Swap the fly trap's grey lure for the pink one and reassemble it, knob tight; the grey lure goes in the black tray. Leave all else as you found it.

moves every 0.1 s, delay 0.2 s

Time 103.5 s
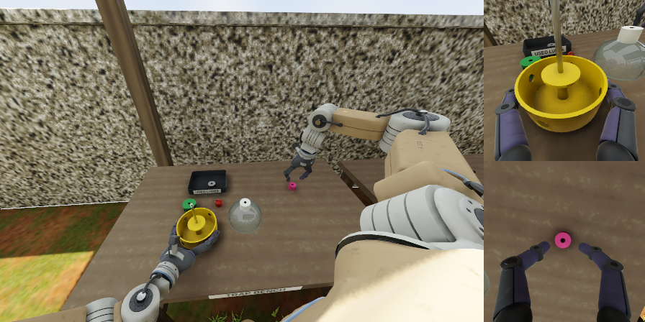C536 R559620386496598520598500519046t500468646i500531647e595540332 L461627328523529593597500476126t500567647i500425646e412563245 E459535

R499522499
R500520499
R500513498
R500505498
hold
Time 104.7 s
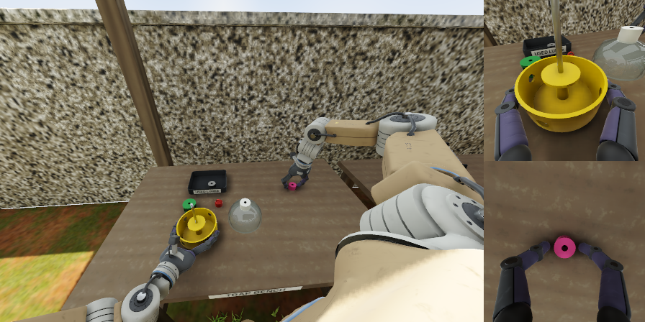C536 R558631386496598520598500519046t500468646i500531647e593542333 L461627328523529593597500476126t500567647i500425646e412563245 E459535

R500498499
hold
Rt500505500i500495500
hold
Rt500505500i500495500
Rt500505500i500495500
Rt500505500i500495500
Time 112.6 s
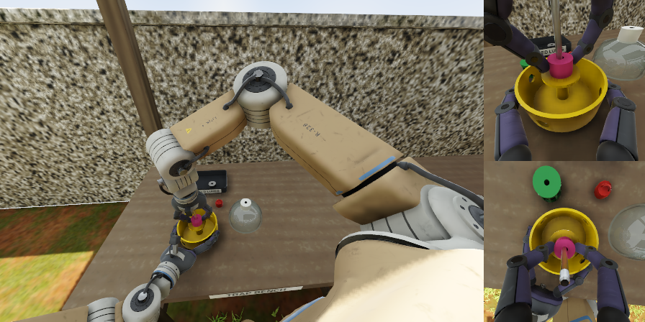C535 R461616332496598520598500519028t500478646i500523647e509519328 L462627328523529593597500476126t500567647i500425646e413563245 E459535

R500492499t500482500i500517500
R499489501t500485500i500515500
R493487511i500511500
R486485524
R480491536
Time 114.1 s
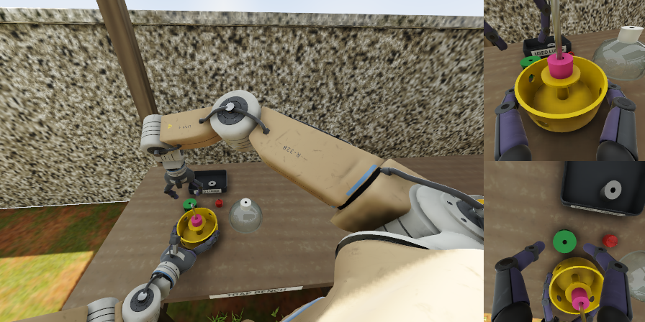C536 R447615357496598521598500520062t500460646i500539647e499530323 L462627328523529593597500476126t500567647i500425646e413563245 E459535

hold
R502499498
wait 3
R502504498
R502510497
R502517498
R501522499
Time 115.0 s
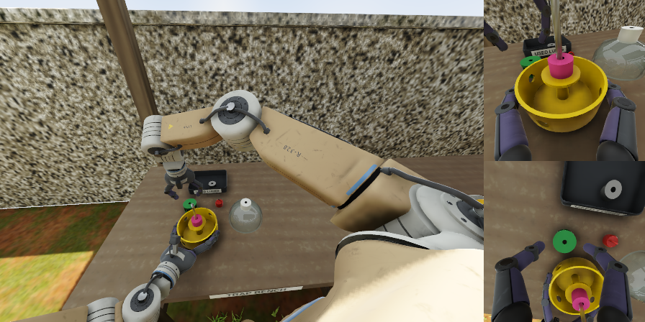C536 R447615357496598521598500520062t500460646i500539647e499530323 L462627328523529593597500476126t500567647i500425646e413563245 E459535

R501520498
R501513498
R501504499
hold
hold
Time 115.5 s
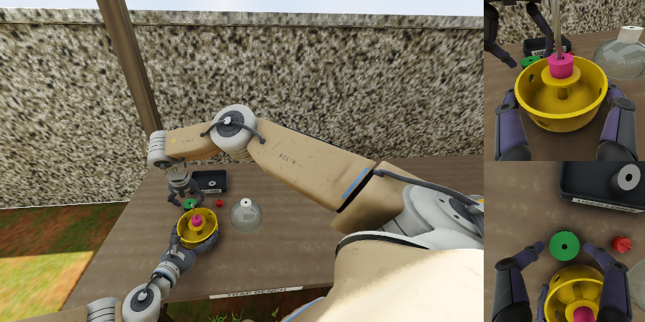C536 R448626357496598521598500519062t500460646i500539647e498537324 L462627328523529593597500476126t500567647i500425646e413563245 E459535

hold
Rt500505500i500495500
hold
Rt500505500i500495500
Rt500505500i500495500
Rt500505500i500495500
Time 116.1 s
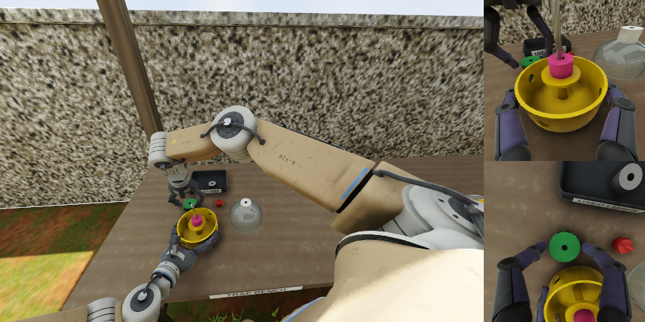C536 R448626357496598521598500520055t500464646i500536647e498537324 L462627328523529593597500476126t500567647i500425646e413563245 E459535

Rt500505500i500495500
Rt500505500i500495500
Rt500502500i500495499
Rt500505499i500489498
Rt500509498i500484496
R501496498
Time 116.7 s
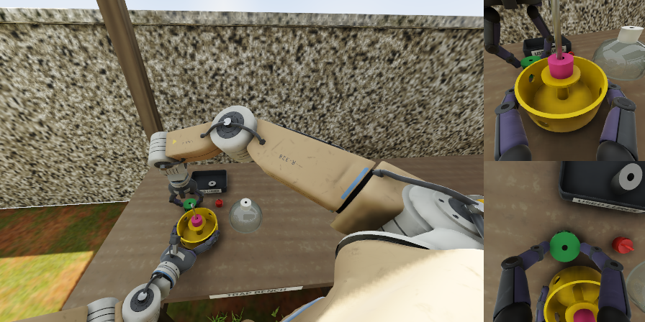C536 R448626357496598521598500520046t500469646i500532647e498537324 L462627328523529593597500476126t500567647i500425646e413563245 E459535

R501490498500501500500t500512497i500484496
R502479497
R503466496
R505455493
R507450488
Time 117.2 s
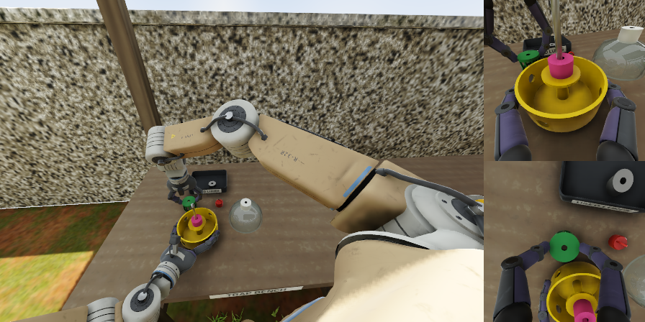C536 R448620356496598521598500519044t500469646i500530647e499534324 L462627328523529593597500476126t500567647i500425646e413563245 E459535

R510448483
R513449478
R515451473e516460491
R517455469e517458486
R519466467499500499500e517466488
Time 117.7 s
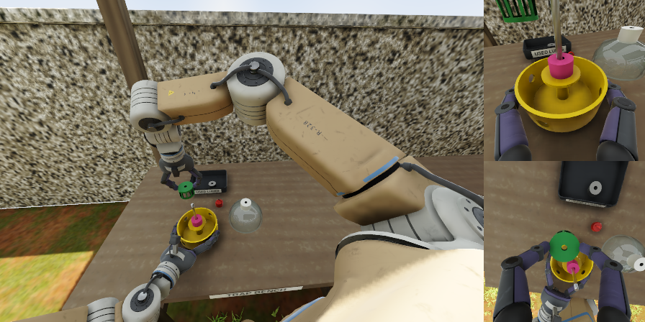C536 R452594348495598521598501519044t500469646i500530647e506516324 L462627328523529593597500476126t500567647i500425646e413563245 E459535

R519480466e516478494
R517499470e510490499
R512519479
R506527488 Lt500482503i500524507
R502523494
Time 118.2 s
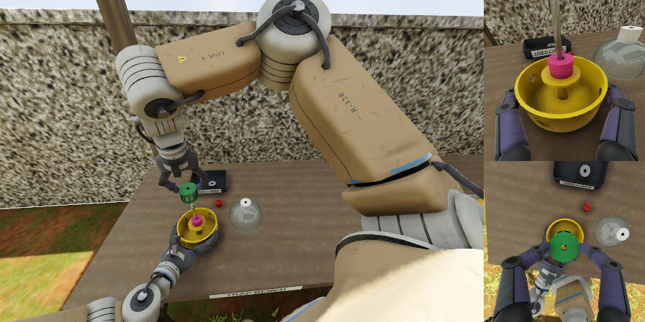C535 R461584333496598521598500519044t500469646i500530647e516500320 L462627329523529593597500476126t500567647i500425646e413563246 E459535

R501513497
R501506498
hold
hold
hold
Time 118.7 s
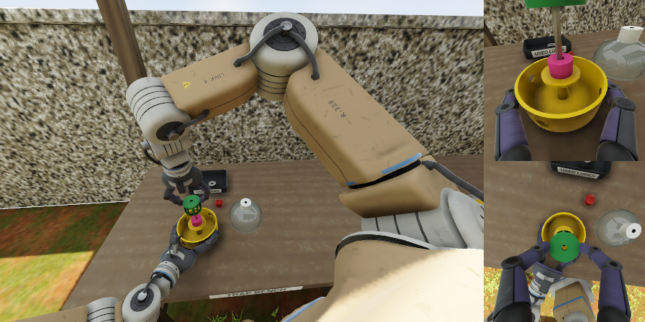C535 R462593331496598521598500519044t500469646i500530647e514504323 L462627328523529593597500476126t500567647i500424646e413563245 E459535

hold
hold
R500498499
hold
hold
R500499499
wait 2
R501500499
R501502499
R500503499
R500503499
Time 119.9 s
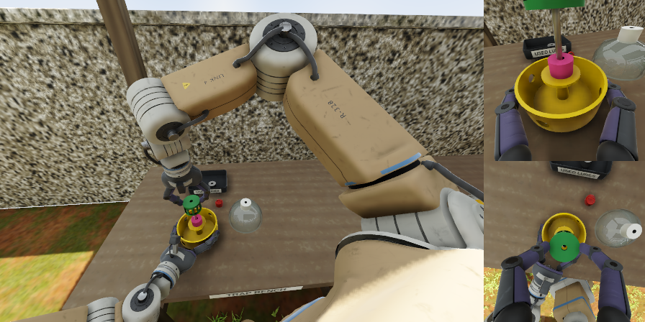C535 R461594331496598521598500519044t500469646i500530647e514505323 L462627328523529593597500476126t500567647i500424646e413563245 E459535

R501503499
R501503499
R501503498
R500503498
hold
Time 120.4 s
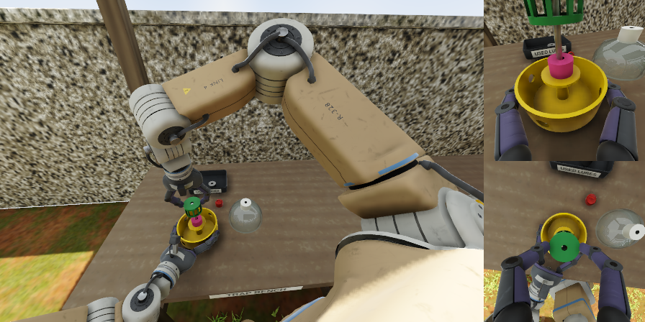C535 R461596331496598521598500519044t500469646i500530647e514506324 L462627328523529593597500476126t500567647i500424646e413563245 E459535

hold
hold
R501504499
R501510499
R501518499
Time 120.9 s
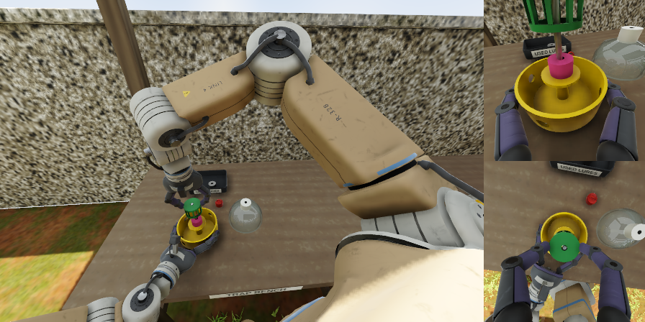C535 R461597331496598521598500519044t500469646i500530647e513507324 L462627328523529593597500476126t500567647i500424646e413563245 E459535

R501523499
R500523499
R500518498
R501513498
R501507498
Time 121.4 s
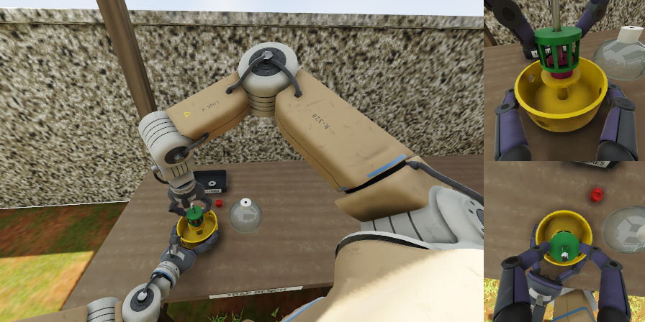C536 R461608331496598520598500519044t500469646i500530647e511513326 L462627328523529593597500476126t500567647i500424646e413563245 E459535

R500502499
hold
hold
Rt500508498i500488498
Rt500503499i500496499
R500497499t500499500i500501500
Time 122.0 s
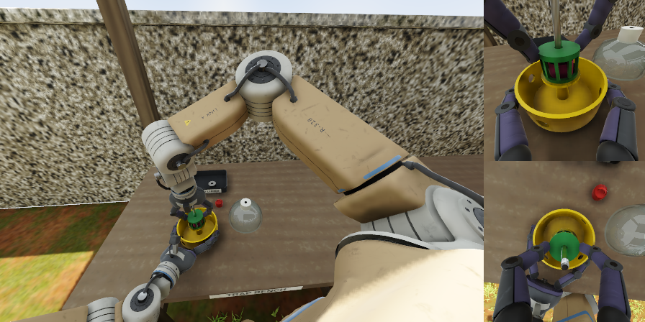C535 R461611331496598521598500519044t500469646i500530647e510515327 L462627328523529593597500476126t500567647i500424646e413563245 E459535

R500495499t500497500i500503500
R501492499t500495500i500505500
R501488498t500492500i500507500
R501476499t500495500
R503463500i500503500
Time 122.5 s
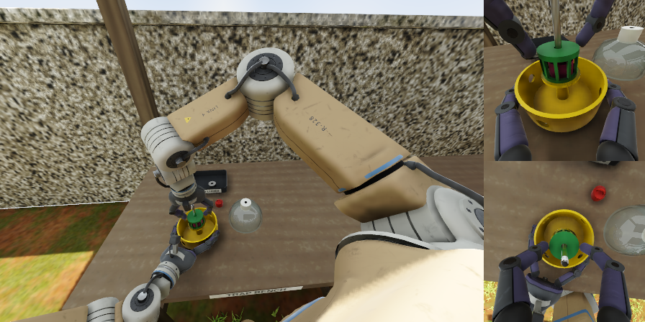C535 R461609331496598521598500519052t500465646i500534647e510515327 L462627328523529593597500476126t500567647i500424646e413563245 E459535

R510455502e518473495
R521454506e527471497
R534464510
R544476514
R549491516
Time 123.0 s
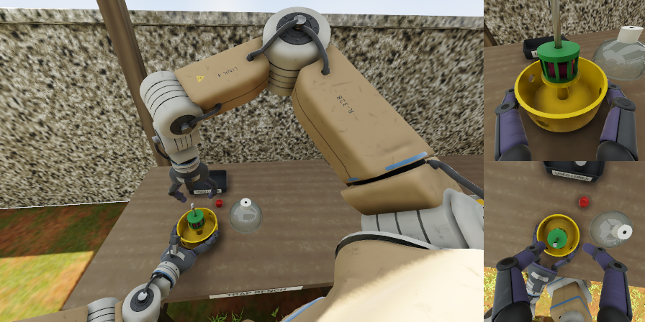C535 R466591333496598521598500519060t500461646i500538647e519503325 L462627328523529593597500476126t500567647i500424646e413563246 E459535

R550504515
R549514515
R546521514
R536527511
R525529507e516518511
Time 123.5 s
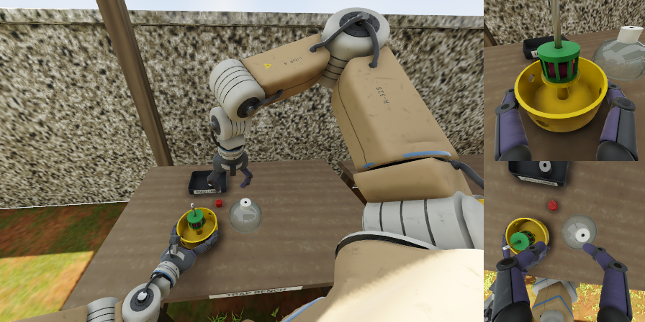C535 R490589341495598521598501519060t500461646i500538647e544501333 L462627328523529593597500476126t500567647i500424646e413563245 E459535

R514524503e506513508
R505515500
R501506498500500500500
hold
hold
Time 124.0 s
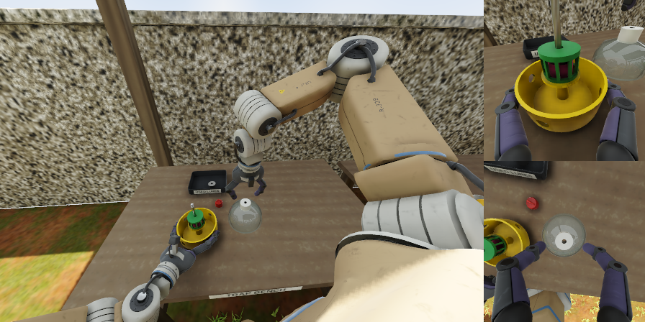C536 R502602345496598520598500519060t500461646i500538647e552510338 L462627328523529593597500476126t500567647i500424646e412563245 E459535

hold
R499504499t500505500i500495500
R499510499t500504500i500495499
R500518499t500504500i500496500
R500522498t500503499i500495499
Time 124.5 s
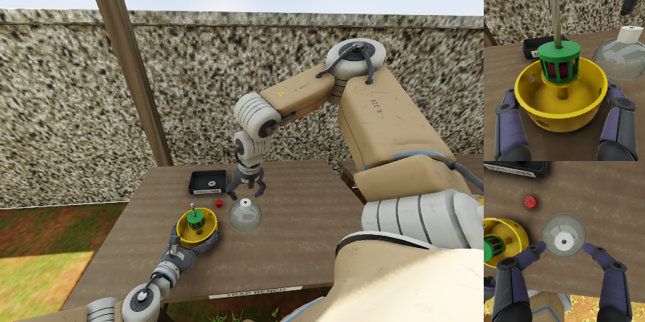C536 R502604345496598520598500519056t500464646i500536647e552510339 L462627328523529593597500476126t500567647i500424646e413563245 E459535

R500519498t500501500i500499500e496518508
R500512498e498516506
Re499509503
hold
hold
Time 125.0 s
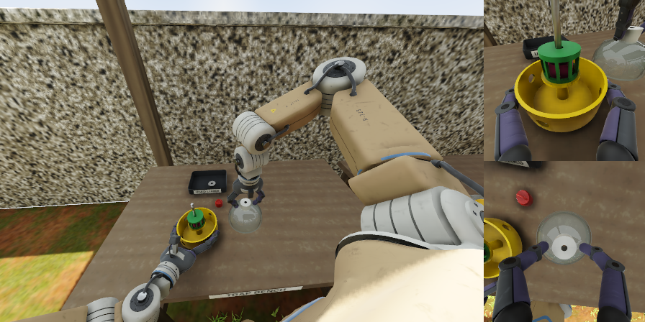C536 R503614345496598520598500519049t500466646i500532646e550518342 L462627328523529593597500476126t500567647i500424646e413562245 E459535

R500499499
hold
Rt500505500i500496500
hold
Rt500505500i500496500
Rt500505500i500496500
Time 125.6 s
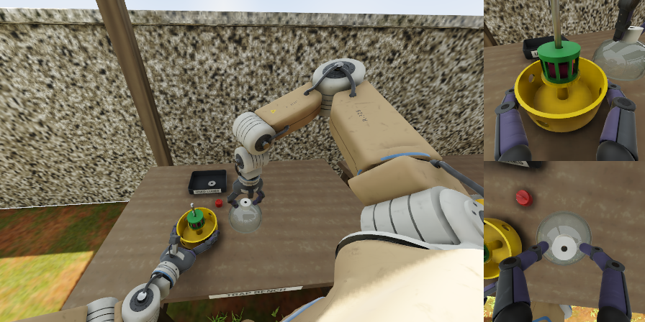C536 R503614345496598520598500519048t500467646i500532646e550518342 L462627328523529593597500476126t500567647i500424646e413562245 E459535

Rt500505500i500496500
Rt500505500i500496500
Rt500505500i500496500
Rt500501500i500499500
Rt500504499i500493499
